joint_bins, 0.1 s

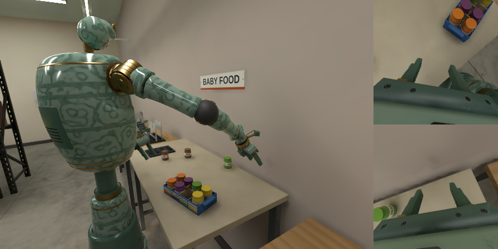R joints 35 59 -57 64 52 -46 -108, 492 -593 983, 45 -35 -82, -60 -80 0, 65. L joints 55 26 -107 113 43 -50 -139, 268 -38 990, 12 -56 -82, -98 -21 0, 65. Torso joints 550. Base. Camera -417 -803 1388, 80 56 -21, 56 -82 -5

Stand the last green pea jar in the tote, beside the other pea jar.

128 128 128 127 129 129 127 150 128 127 128 128 128 127 128 150 128 134 148 134
